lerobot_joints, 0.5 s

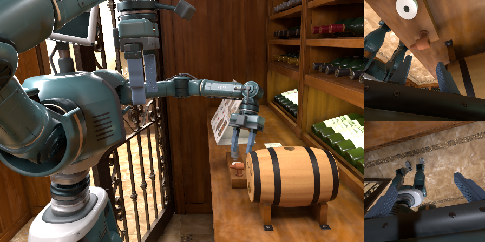R joints 151 56 -102 113 137 -112 62, 286 -238 420, 0 0 -100, 0 -100 0, 110. L joints 87 42 -88 75 -66 89 -96, 505 199 133, -25 -37 -90, 79 -61 4, 48. Torso joints 500. Base. Camera 398 -764 502, -9 96 -26, 100 8 -6
{"right_j1.pos": 150.5, "right_j2.pos": 55.8, "right_j3.pos": -102.2, "right_j4.pos": 112.6, "right_j5.pos": 137.1, "right_j6.pos": -111.5, "right_j7.pos": 62.4, "right_grip.pos": 100, "left_j1.pos": 86.6, "left_j2.pos": 42.1, "left_j3.pos": -88.4, "left_j4.pos": 75.0, "left_j5.pos": -65.9, "left_j6.pos": 89.1, "left_j7.pos": -96.0, "left_grip.pos": 44, "t1.pos": 499.7, "forward.pos": 0.0, "left.pos": 0.0, "turn_left.pos": 0.0}

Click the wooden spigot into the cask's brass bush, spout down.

{"right_j1.pos": 150.5, "right_j2.pos": 55.8, "right_j3.pos": -102.2, "right_j4.pos": 112.5, "right_j5.pos": 137.1, "right_j6.pos": -111.5, "right_j7.pos": 62.3, "right_grip.pos": 100, "left_j1.pos": 87.3, "left_j2.pos": 35.5, "left_j3.pos": -89.2, "left_j4.pos": 68.2, "left_j5.pos": -69.7, "left_j6.pos": 96.9, "left_j7.pos": -115.2, "left_grip.pos": 44, "t1.pos": 499.7, "forward.pos": -0.2, "left.pos": 0.0, "turn_left.pos": 0.0}
